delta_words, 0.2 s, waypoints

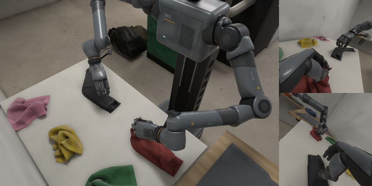R -179 751 705, 8 97 -23, 30 -24 -92, 41, tips 16 18 123, 26 76 124, 6 76 124, -15 76 121. L 10 760 514, -7 65 76, 100 3 7, 0, tips 17 -45 121, 25 -59 124, 6 -57 124, -13 -53 121. Base. Camera 953, 0 74 67, 100 0 0

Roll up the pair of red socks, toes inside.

R right 0 close 1t500500500i500500500m500499500r500500500 L right 2 down 3 near 16 tipaway 2 ccw 1t503478489i499517493m500508497r500500500 B500500500
